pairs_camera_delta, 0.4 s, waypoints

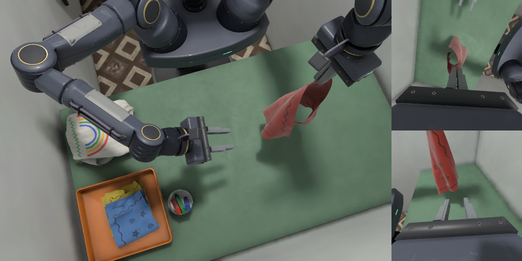R 82 23 759, 87 -2 50, 17 95 -25, 33. L 264 -112 598, 0 29 96, -49 -83 26, 2. Base. Camera 984, 0 -25 -97

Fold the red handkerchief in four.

R: position x=+2 y=+2 z=+2 rotation rx=-0.4 ry=-0.8 rz=-2.7 | L: position x=+1 y=-6 z=+1 rotation rx=-1.3 ry=+5.7 rz=+13.8 grip=+1 | base forward=+0 left=+0 turn_left=+0.0
